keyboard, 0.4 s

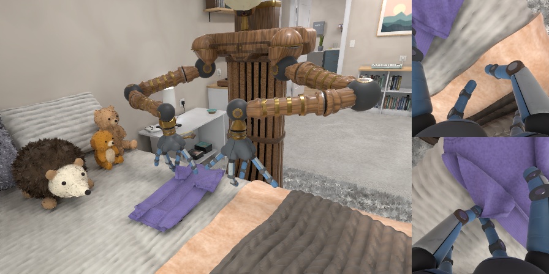R -188 569 1042, 3 100 2, -47 3 -88, 0, tips 0 -11 183, 116 0 177, -1 8 182, -116 0 177. L 96 523 832, -1 100 0, 53 0 85, 34, tips 0 27 179, 146 0 158, 0 -27 179, -144 0 159. Base. Camera 618, -3 37 93, 100 7 0

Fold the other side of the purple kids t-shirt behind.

R> d10 r16 s3 k1 q2 j1 L> x1
